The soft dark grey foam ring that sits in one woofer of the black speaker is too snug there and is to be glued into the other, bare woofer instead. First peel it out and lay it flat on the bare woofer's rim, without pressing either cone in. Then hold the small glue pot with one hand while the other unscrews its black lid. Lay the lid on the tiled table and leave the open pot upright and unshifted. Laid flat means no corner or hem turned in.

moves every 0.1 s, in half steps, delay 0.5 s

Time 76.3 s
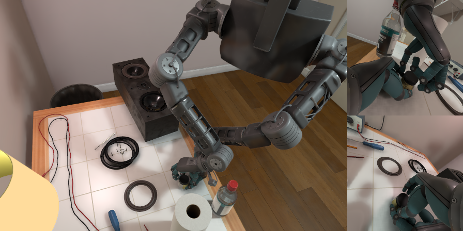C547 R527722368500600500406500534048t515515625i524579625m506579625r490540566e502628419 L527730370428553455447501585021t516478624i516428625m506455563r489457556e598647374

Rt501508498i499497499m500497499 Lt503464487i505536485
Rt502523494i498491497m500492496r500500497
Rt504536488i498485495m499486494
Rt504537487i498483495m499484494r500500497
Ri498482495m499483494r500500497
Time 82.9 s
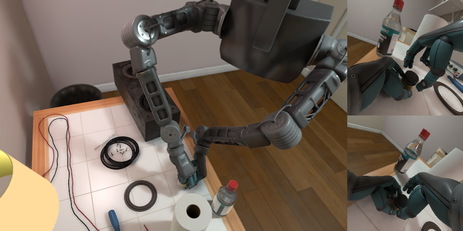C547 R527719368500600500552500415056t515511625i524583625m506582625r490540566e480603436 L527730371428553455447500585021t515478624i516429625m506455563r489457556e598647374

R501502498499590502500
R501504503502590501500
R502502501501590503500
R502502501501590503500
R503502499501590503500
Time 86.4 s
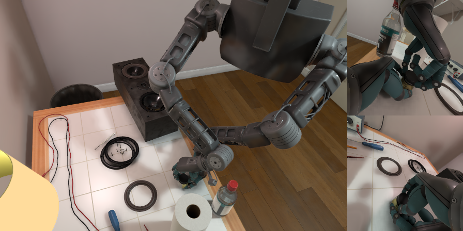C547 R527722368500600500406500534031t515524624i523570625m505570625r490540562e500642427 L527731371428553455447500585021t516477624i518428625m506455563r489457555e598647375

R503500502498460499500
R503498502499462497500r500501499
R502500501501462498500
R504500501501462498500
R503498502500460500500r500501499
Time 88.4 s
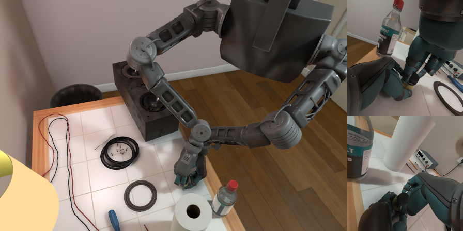C547 R527721368500600500448500414031t515525624i524570625m505570625r490543556e480624438 L527731371428553455447500585021t516477624i518428625m506455563r489457555e598647374

R502500501500462500500e481510531
R501500503501462498500e482514534
R501498503501462498500e485510529
R501498503501462498500
R502500501500462500500
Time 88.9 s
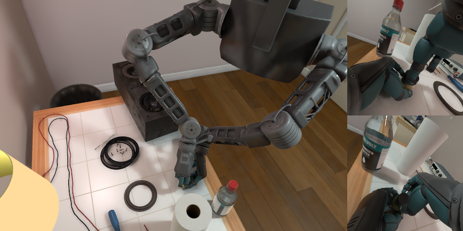C547 R527721368500600500482500402031t515524624i524570625m505570625r490543556e476619442 L527730371428553455447500585021t517477624i518428625m506455563r489457556e598647374

R500498500500462500500
R502498501501462498500
R500500500501462498500
R500500500500462500500
R500500500500462500500
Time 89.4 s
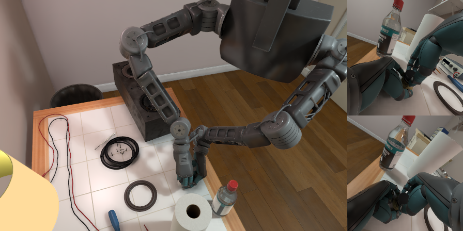C547 R527721369500600500515500401031t514524624i524570625m505570625r490543556e472621448 L527731371428553455447500585021t517478624i518428625m506455563r489457556e598647374

R500500500500470500500
R501500498500480500500
R502500501500486500500
Re510492490
Re501500498
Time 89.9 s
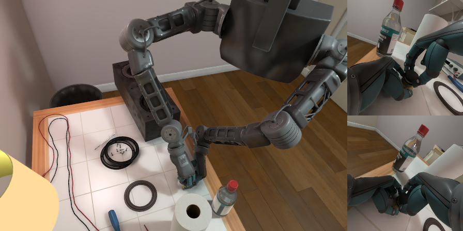C547 R527721369500600500552500414031t514524624i524570625m505570625r490543556e476609440 L527731371428553455447500585021t517477624i518428625m506455563r489457555e598647374

hold
hold
hold
hold
hold
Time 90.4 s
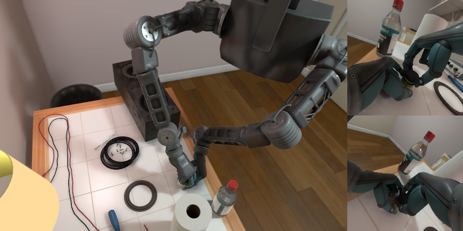C547 R527721369500600500564500423031t514524624i524569625m505570625r490543556e482602433 L527731371428554455447500585021t517477624i518428625m506455563r489457555e598647374

R502498501e500498500
R500492500501498498500e500496500
R500490500e499494502
R500490500
hold
R502498501
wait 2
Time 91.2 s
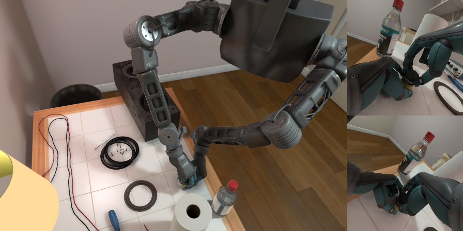C547 R527720368500600500564500423031t514524624i524569625m505570625r490543556e482602433 L527731371428554455447500585021t517477624i518428625m506455563r489457555e598647375

R498486503500504500500
R495472504498508499500
R486476513500514500500
R481490521502518501500
R476498525502522501500e470508540
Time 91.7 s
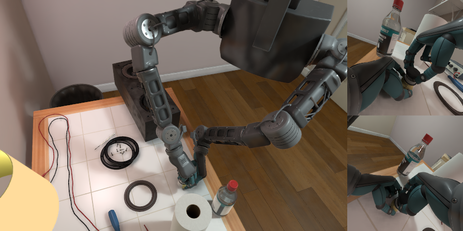C547 R527719368501600500564500423031t514524624i524569625m505570625r490543556e482601433 L527731371428554455447501585021t516477624i518428625m506455563r489457555e598647375

R471500528500530500500e453528565 Lt501481496i500520495
R461502539500540500500e438554593 Lt499500500i500501500
R457506541500544500500e442572608 Lt500502500i501498500e500502507
R456522540502542501500e457584604 Lt500503500i501496500
R466538532502530501500e478586582 L510504507t500511500i500490500m500501503r500501502
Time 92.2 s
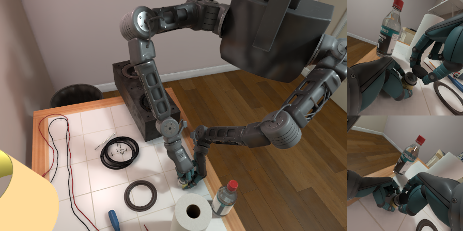C547 R524714370500600500557500418031t514524624i524569625m505570625r490543556e479597438 L527731371428554455447501585021t516477624i518428625m506455563r489457555e598647375

R476546520500516500500e493576556 L523498516t499519499i498482499m500501507r501502507
R488554514500508500500e503566531 L537492523t499514500i498488500m500502507
R495550507e506554519 L542484524t499506500i498495500m500501507r501503507
R497532501e506536512 L540474523501500498500m500500505r500500508
R497514501e504516505 L536466522503500495500i499501500r500500504e520486475
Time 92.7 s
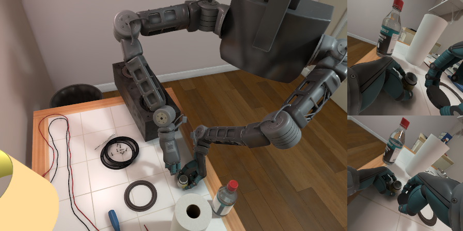C547 R513717380500600500522500403031t514524624i524569625m505570625r490543556e466612461 L527731371428554455447500585026t516481624i518425626m506455563r489457555e598647374

Re502502501 L534450521506500492500t500499500r500499501e523482467
L534432521508500488500m500500501e513460463
L530428520508500488500
R500500500 L523440516505500489500
L516464511503498492500
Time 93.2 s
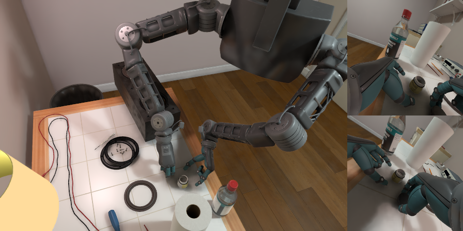C547 R510728383500600501517501401031t514524624i524569625m505570625r490543556e466628470 L536726377429555456448500585047t515496624i516411626m506457573r490460567e600645371

L507486505
L500498500500500500500
hold
hold
hold
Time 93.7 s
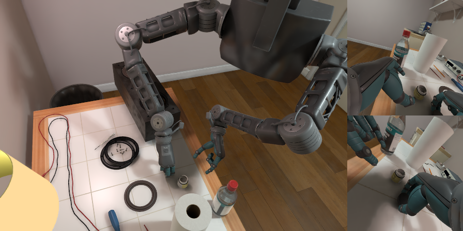C547 R510728383500600500517500401031t514524624i524569625m505570625r490543556e466628470 L544711382434564460448500585046t515495624i515412626m506457574r490460566e604636362

hold
R499500497
hold
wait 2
R500504500
R500508500
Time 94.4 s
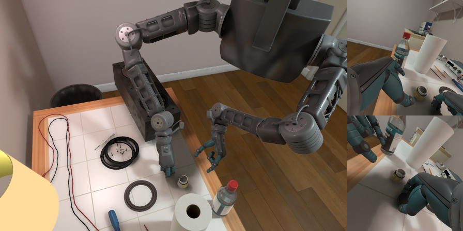C547 R510728383500600500517500401031t514524624i524569625m505570625r490543556e466628470 L545710382435564460447500585046t515495624i515412626m506457574r490460566e604635362

R502510501t504535486i497480494m501483494r500501500
R502512501
R500512500
R500500500
hold
hold
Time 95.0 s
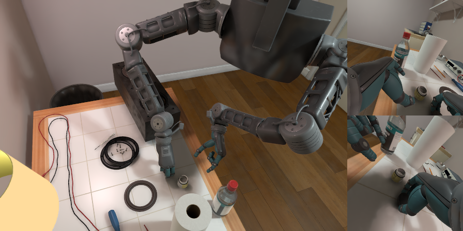C547 R510729383500600501517501401031t514524624i524569625m505570625r490543556e466629469 L545710382435564460447500585046t515495624i515412626m506457574r490460566e604635362

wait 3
Rt504532489i497482495m500485495
Rt501515496i498492498m500493498
Rt500499500i500501500m500501500
Rt500498500i500502500m500502500
Rt500496500i500504500m500505500
Rt500488500i500513500m500513500r500498503
Rt501487500i500516500m500516500r500499505
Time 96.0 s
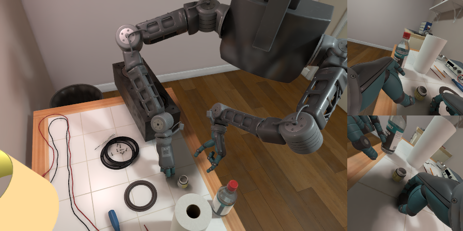C547 R510730383500600500517500401031t514523624i524569625m507570625r490543556e466630469 L545710382435564460447500585046t515495624i515412626m506457574r490460566e604635362

Rt501492500i500515499m500515499r500499505
Rt501498500i499506499m500510499r500499506
Rt500501500i500498500
Ri500496501m500496501r500499504
R500486500i500496501m500493501
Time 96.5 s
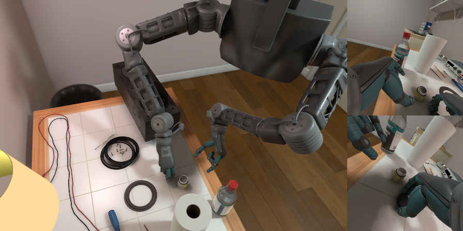C547 R510730383500600500517500401043t514517624i524575625m506576625r490543556e466630469 L545710382435564460447500585046t515495624i515412626m506457574r490460566e604635362

R500466500m500493501
R498444499i500499500
R498428499
R500418500
R499416502500500500500
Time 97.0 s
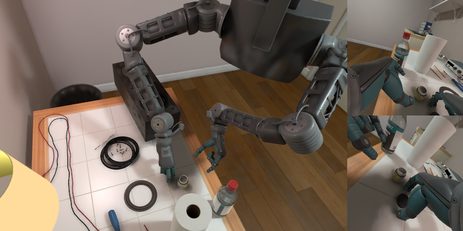C547 R511730383500600500517500401062t515510624i524585626m506589625r490541565e466630469 L545710382435564460447500585046t515495624i515412626m506457574r490460566e604635362

R500428500
R501448498
R501472498
R500488500
hold
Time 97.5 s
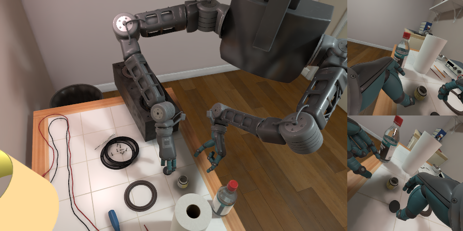C547 R510715383500600500517500401059t515510624i524583626m506583625r490541566e464620472 L545710382435564460447500585046t515495624i515412626m506457574r490460566e604635362

hold
hold
hold
hold
hold
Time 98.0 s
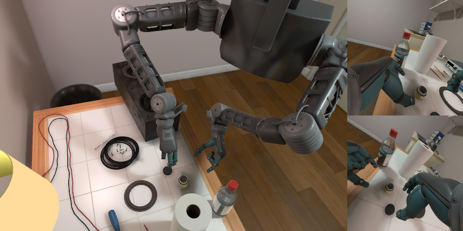C547 R510703383500600500517500401059t515510624i524583626m506583625r490541566e462614475 L545710382435564460447500585046t515495624i515412626m506457574r490460566e604635362

hold
hold
hold
hold
hold
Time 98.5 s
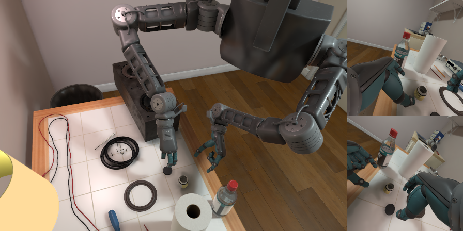C547 R510703383500600500517500401059t515510624i524583626m506583625r490541566e462614475 L545710382435564460447500585046t515495624i515412626m506457574r490460566e604635362

hold
hold
hold
hold
hold
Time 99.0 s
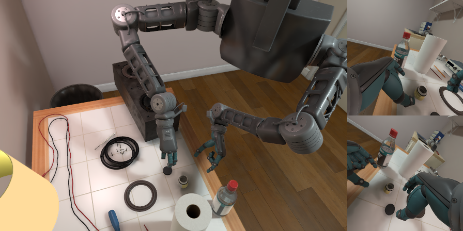C547 R510703383500600500517500401059t515510624i524583626m506583625r490541566e462614475 L545710382435564460447500585046t515495624i515412626m506457574r490460566e604635362

done
